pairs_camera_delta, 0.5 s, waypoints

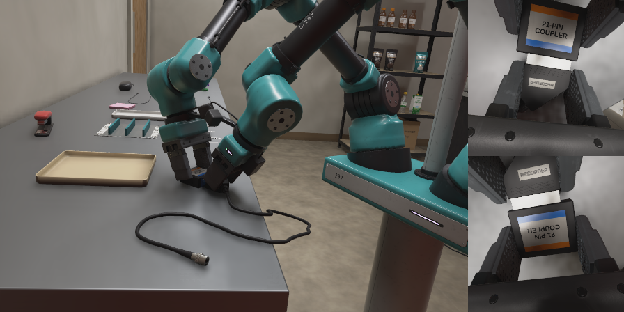R -83 29 798, 24 97 8, -56 20 -80, 59. L -26 41 766, -51 68 52, 55 -20 81, 46. Camera 1151, 7 -95 -29

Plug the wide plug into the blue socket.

R: position x=+6 y=+3 z=-2 rotation rx=-0.5 ry=+0.2 rz=-0.6 grip=-10 | L: position x=-8 y=+1 z=+5 rotation rx=+0.4 ry=-0.1 rz=+0.6 grip=-10
